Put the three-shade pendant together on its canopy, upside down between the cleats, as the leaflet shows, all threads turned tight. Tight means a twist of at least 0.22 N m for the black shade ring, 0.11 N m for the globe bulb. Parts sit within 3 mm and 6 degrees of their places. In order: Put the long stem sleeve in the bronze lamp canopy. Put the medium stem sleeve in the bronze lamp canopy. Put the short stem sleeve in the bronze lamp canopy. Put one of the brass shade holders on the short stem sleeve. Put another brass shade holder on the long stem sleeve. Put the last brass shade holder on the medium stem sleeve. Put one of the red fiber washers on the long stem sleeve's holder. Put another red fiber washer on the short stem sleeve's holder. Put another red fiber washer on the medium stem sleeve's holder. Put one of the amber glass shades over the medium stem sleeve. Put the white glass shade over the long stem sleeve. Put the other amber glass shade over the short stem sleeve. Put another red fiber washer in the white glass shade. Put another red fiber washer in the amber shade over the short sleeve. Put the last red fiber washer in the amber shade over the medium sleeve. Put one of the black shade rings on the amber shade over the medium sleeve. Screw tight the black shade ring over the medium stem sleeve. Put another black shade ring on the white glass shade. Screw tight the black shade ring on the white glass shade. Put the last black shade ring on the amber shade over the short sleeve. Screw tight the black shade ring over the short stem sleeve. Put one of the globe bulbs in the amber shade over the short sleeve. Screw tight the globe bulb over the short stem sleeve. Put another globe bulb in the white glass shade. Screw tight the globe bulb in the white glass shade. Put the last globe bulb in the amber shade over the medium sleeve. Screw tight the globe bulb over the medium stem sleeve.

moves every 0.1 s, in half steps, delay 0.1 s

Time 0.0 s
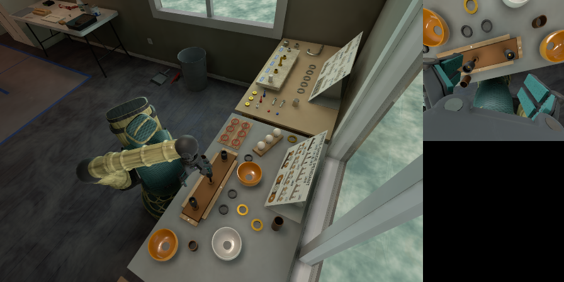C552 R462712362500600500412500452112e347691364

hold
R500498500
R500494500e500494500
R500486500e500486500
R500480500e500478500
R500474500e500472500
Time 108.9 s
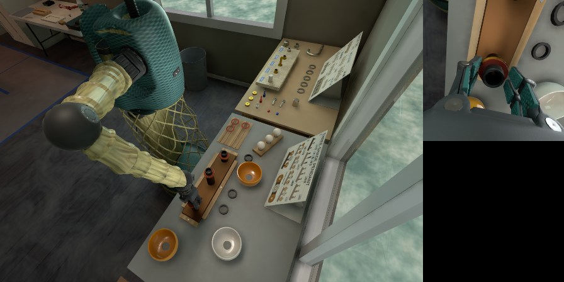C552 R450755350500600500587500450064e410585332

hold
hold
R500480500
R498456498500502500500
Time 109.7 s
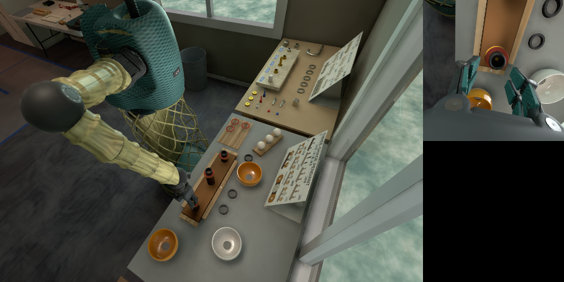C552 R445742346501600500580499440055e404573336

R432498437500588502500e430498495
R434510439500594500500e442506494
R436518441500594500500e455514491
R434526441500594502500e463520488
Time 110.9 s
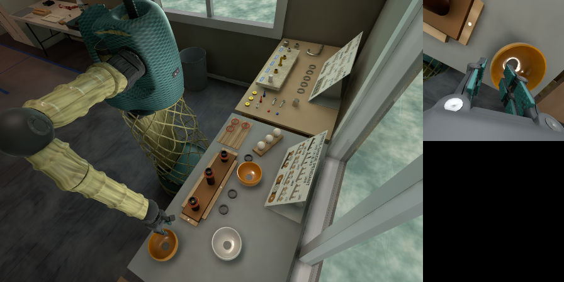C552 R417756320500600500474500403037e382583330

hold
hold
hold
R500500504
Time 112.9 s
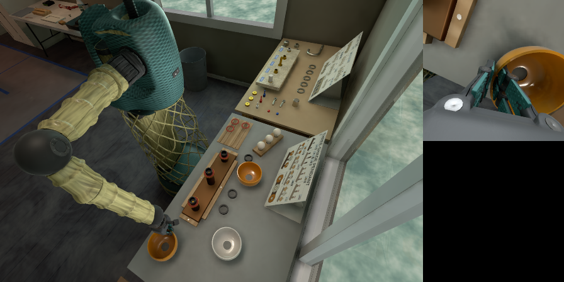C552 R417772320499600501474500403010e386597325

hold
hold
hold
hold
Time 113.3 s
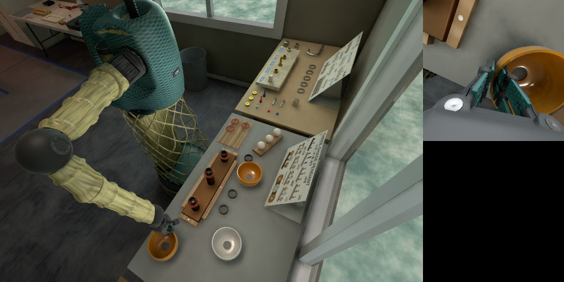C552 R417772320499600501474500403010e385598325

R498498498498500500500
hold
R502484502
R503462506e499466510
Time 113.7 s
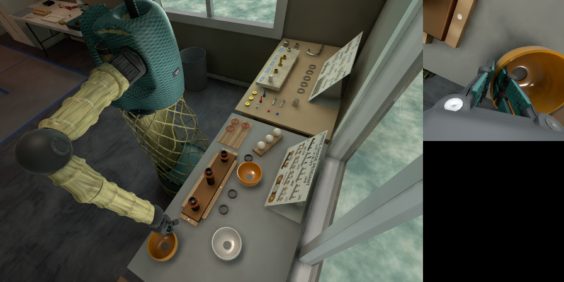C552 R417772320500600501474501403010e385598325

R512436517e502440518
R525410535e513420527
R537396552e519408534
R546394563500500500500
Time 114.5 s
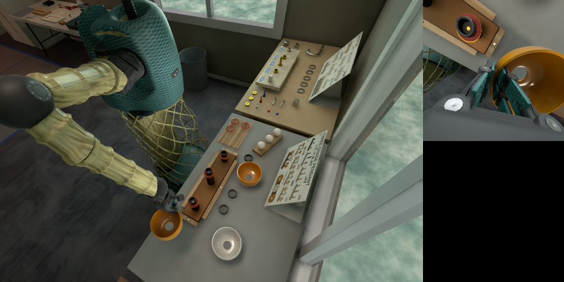C552 R430737338501600501474501404010e392566339

R565448589e528470523
R571472592502500498500
R568500585504500498500
R559522572e578520502
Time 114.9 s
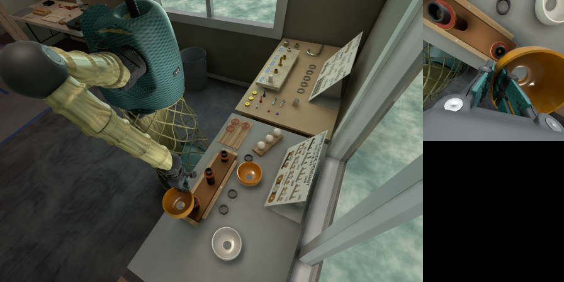C552 R445727357501600502474502403009e401557345

R543534555502500498500
R527534535
R512524517500500498500
R503510506
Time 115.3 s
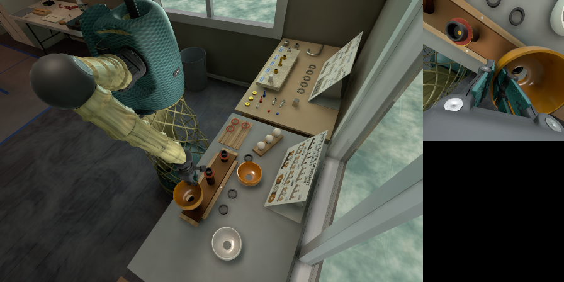C552 R453734367501600504474504403009e414562344

hold
hold
hold
hold
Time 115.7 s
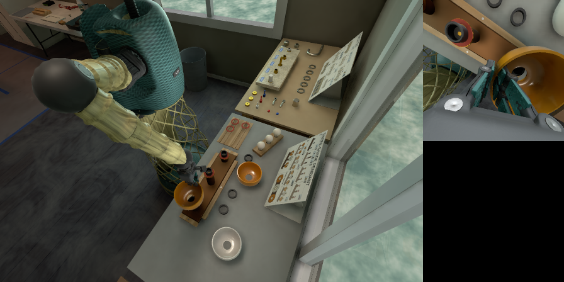C552 R453735367502600504474505403009e414564343

hold
R498496498
hold
hold
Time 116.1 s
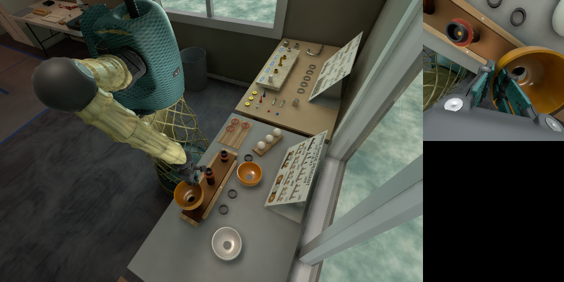C552 R453735367502600504474505403009e414564343

hold
R502500502496500502500
R504504500
R506508501498500502500
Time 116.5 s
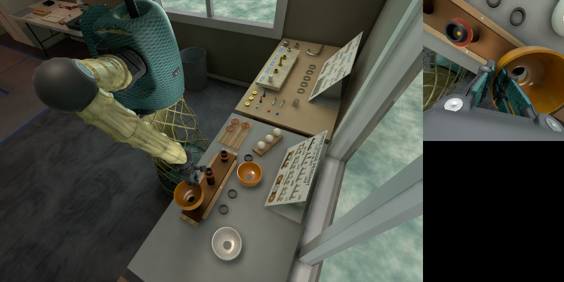C552 R453735367501600503474503403009e415564343

R506508501
R506508503498500502500
R504506500
R500508500
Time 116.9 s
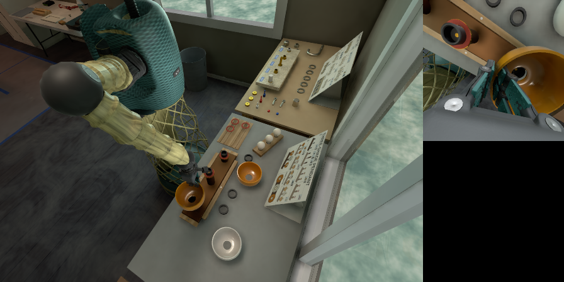C552 R454737367500600503474503403009e417567343

R498508500
R500508500
R502508500
R500508502
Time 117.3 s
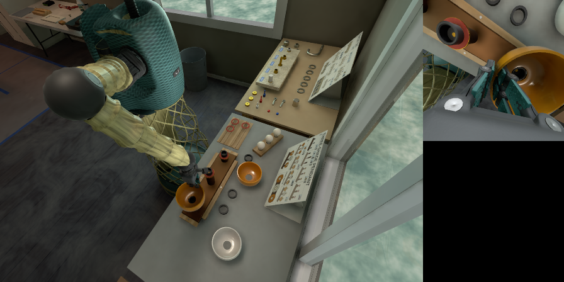C552 R454740367500600503474503403009e418569341

R500508502
R500508500
R500510500
R500510502
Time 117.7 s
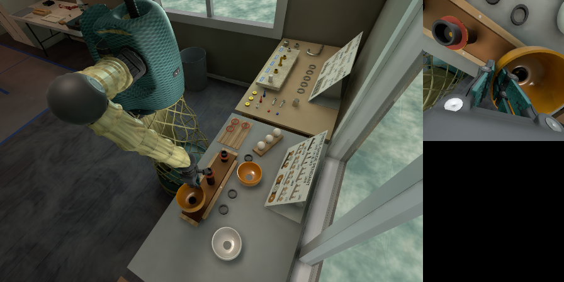C552 R454742367500600503474503403009e418572340

R500508502
R500508500
R500506500
hold
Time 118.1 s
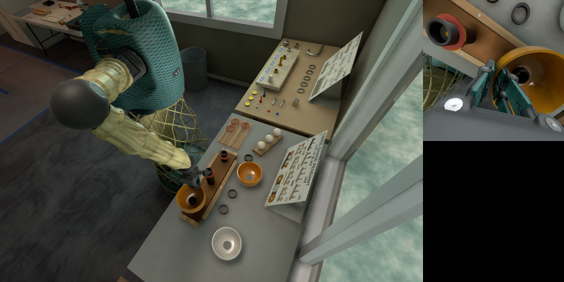C552 R454745367500600503474503403009e418575338

hold
hold
R500498502500500500521
hold
hold
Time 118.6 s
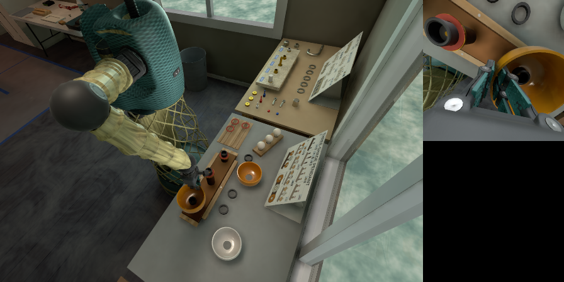C552 R454745367500600503474503403010e418575338

hold
R502498502
R502476502
R500448500
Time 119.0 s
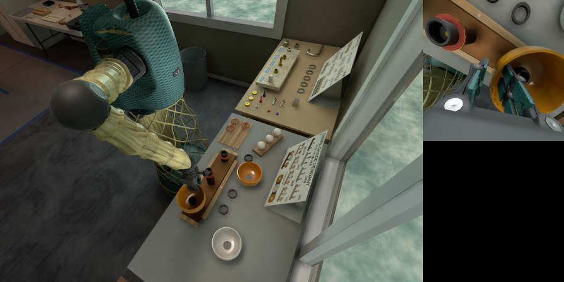C552 R454745367500600503474503403031e418575338

R504428496e500422544
R513424487498500502505e493422546
R539436456e474454523
R566456424e453498489
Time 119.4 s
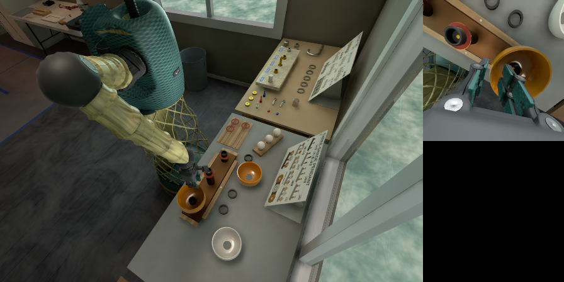C552 R455731365500600502474502403033e417561346

R582482406500500500500e457534466
R585504398e482556462
R584524400498500500500e510568463
R586540406496500500500e531576467
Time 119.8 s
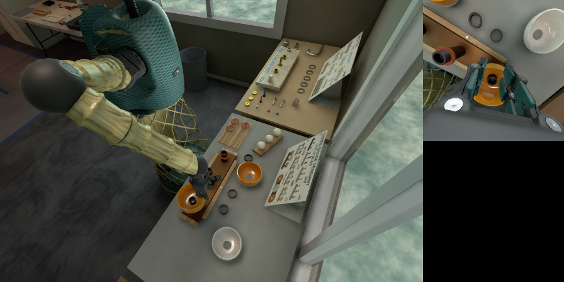C552 R471727347500600502474502403036e409565341

R581558414e547582471
R573574417e555588475
R557586431496500498500e554590479
R541592450
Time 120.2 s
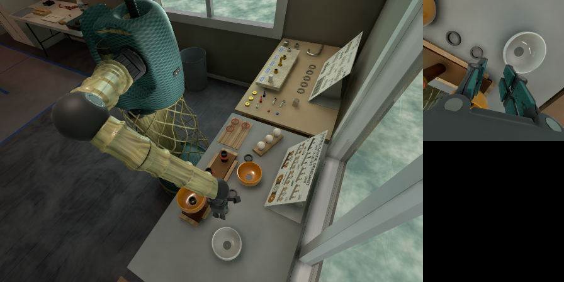C552 R488738327499600501474501403036e418583334

R525578472
R511556489
R504528498
R500510502
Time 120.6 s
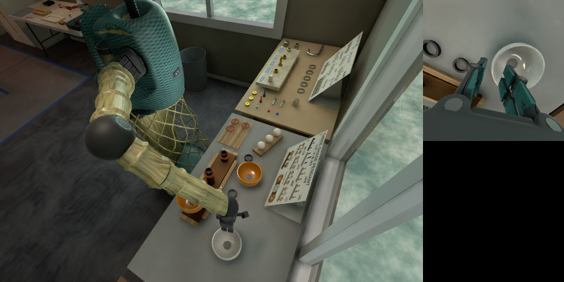C552 R494755319499600500474500403036e427598332

hold
hold
R500520502
R498542502
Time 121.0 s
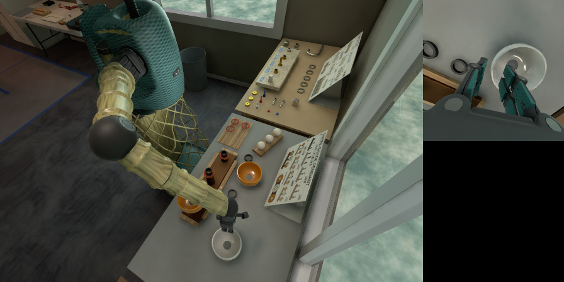C552 R494756320500600500474500403036e428599332

R498558502e517544496
R500560500e517548496
R500550500e516542498
R500534502e510528499
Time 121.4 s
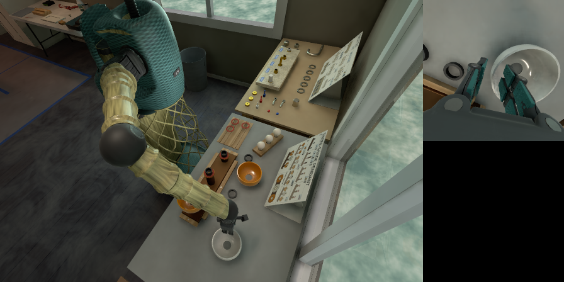C552 R494767320500600500474500403036e431607332

R500516504500500498500e506512501
R500504502500500498465
hold
hold
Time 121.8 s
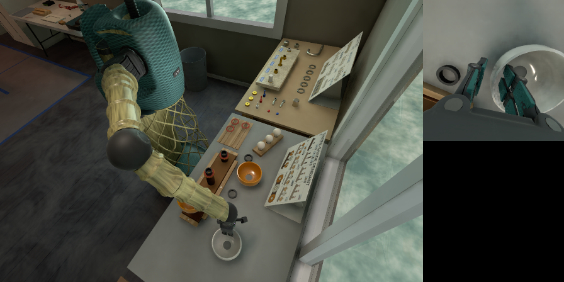C552 R494772320500600500474500403031e433611332

hold
hold
hold
hold
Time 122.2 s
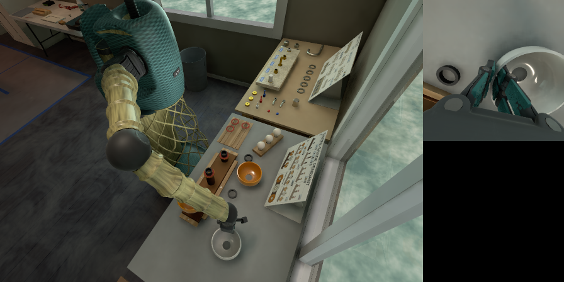C552 R494772320500600500474500403009e433611332

hold
R502496500
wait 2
R500496502
hold
R500492502
R499470506
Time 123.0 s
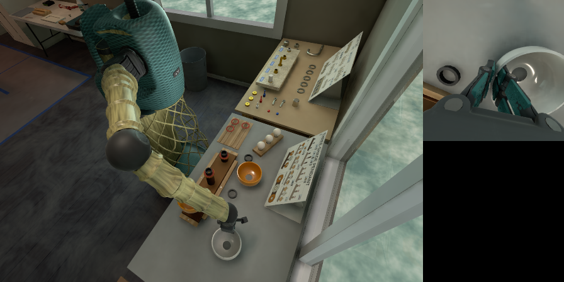C552 R494772320501600500474501403009e432611332

R500444516498498502500
R500418544500488502500
R497406574500476502500e486414517
R491404594500460502500e482412518
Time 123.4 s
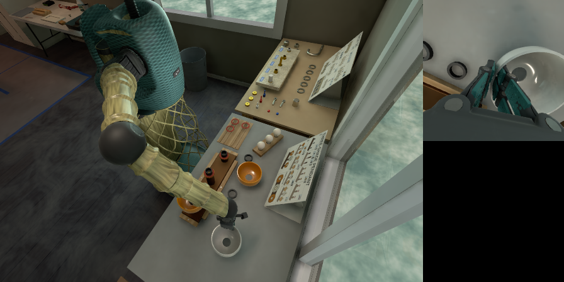C552 R494762324501600501478501403009e431602333

R484410603500444502500e482420520
R476418604502428502500e472430517
R467420605502416504500e463440512
R457422604502408504500e455442510
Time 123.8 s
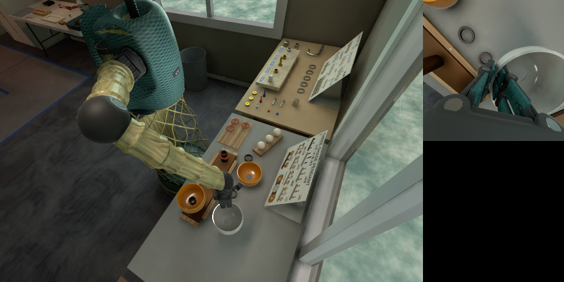C552 R491743344500600501517501401009e426584337

R448424601502404504500e455444512
R436428598502402504500e450446513
R426434593500402504500e448450513
R413446588500408504500e450454513
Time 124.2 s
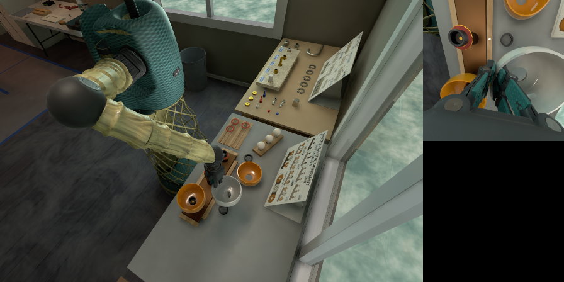C552 R480727365498600501577503436009e416572339

R405462581500418504500e458460514
R407492569502438502500e473482507
R416520554502456502500e490504497
R444536533500476502500e507524487
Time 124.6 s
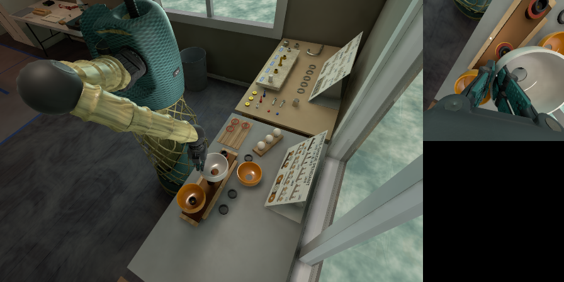C552 R462720382496600500599504490009e407564342

R475538514
R491524505
hold
hold
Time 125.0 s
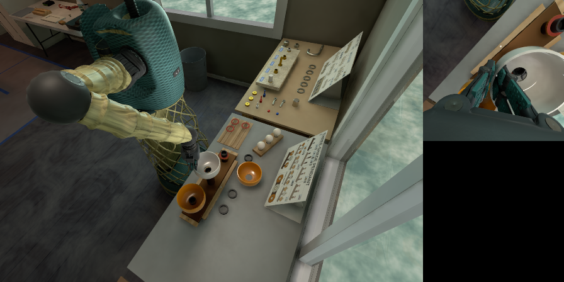C552 R454727386494600499600506500009e410569339

hold
hold
R502502502502500498500
R502506504502500496500
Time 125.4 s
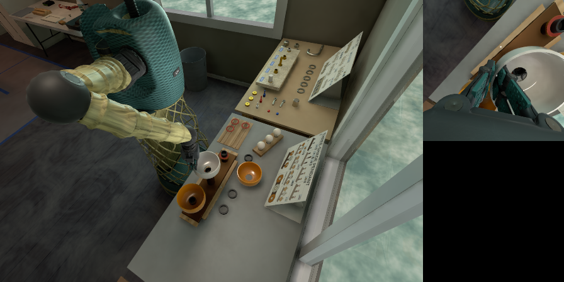C552 R454727387495600499600505500009e410569339

R501508506503500494500
R501508506
R502508504
R502508502
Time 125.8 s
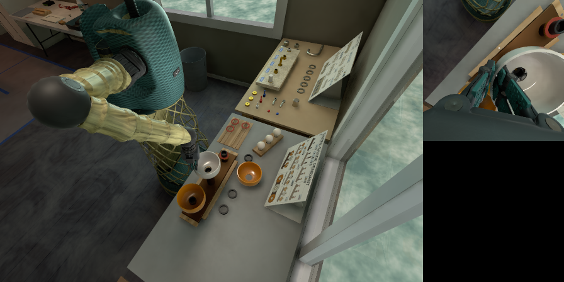C552 R454729387497600501600503500009e409572338

R500510502
R500510502
R500508502
R500508502500500498500
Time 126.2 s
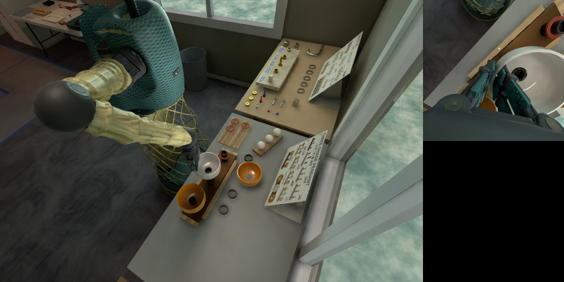C552 R454731388497600501600503500009e411574337

R500508502
R500510500
R500510500
R502508502
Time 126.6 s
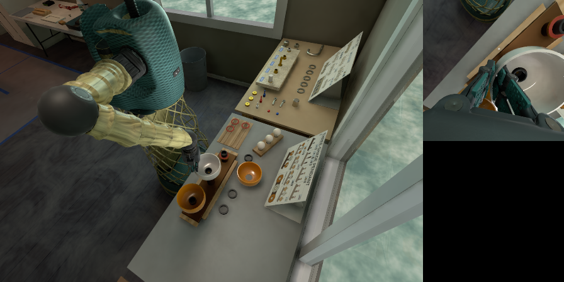C552 R454734388497600501600503500009e411577336

R502508502
R500508500
R500508500
hold
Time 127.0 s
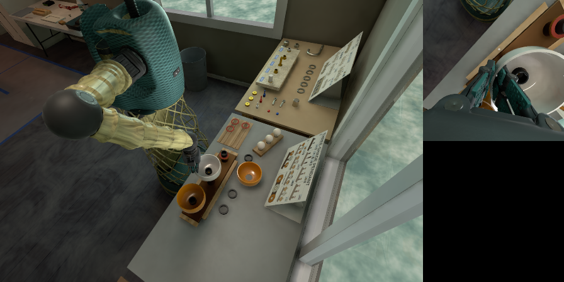C552 R454736388497600501600503500009e413579335

hold
hold
hold
hold
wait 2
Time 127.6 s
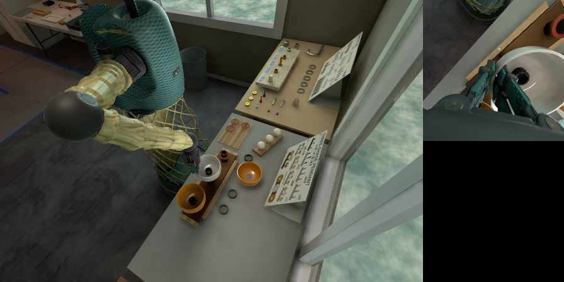C552 R454737388497600501600503500009e413580335

R500498502
hold
hold
R500500500500500500521
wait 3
